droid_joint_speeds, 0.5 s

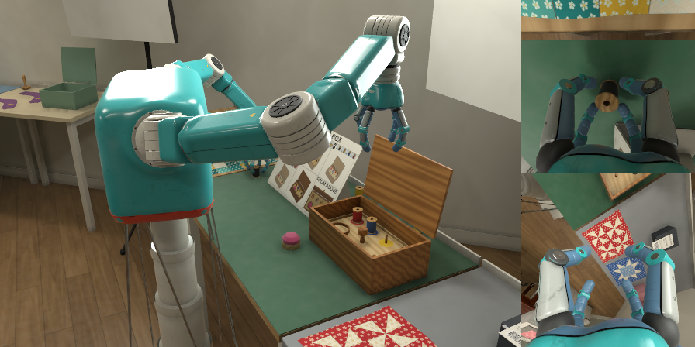R joints 88 68 -54 89 -78 113 -78, 469 -330 475, 0 0 -100, 52 -85 1, 65, tips 0 -40 123, 39 0 123, 0 39 123, -40 0 123. L joints 51 81 -99 74 -75 47 59, 329 613 35, -12 3 -99, 49 87 -3, 46, tips 0 30 123, 29 0 123, 0 -30 123, -30 0 123. Torso joints 561. Base. Camera 95 -1231 825, 12 91 -40, 99 -15 -3

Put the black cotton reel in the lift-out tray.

[0.00, 0.00, 0.00, 0.00, 0.00, 0.00, 0.00, 0.48, 0.000, 0.000, 0.000, 0.000, 0.000, 0.000, 0.000, 0.000, 0.000, 0.000, 0.000, 0.000, 0.00, 0.00, 0.00, 0.00, 0.00, 0.00, 0.00, 0.75, 0.000, -0.017, -0.001, -0.016, 0.000, 0.000, 0.000, 0.016, 0.001, 0.013, 0.000, 0.000, 0.000, 0.000, 0.000, 0.000]
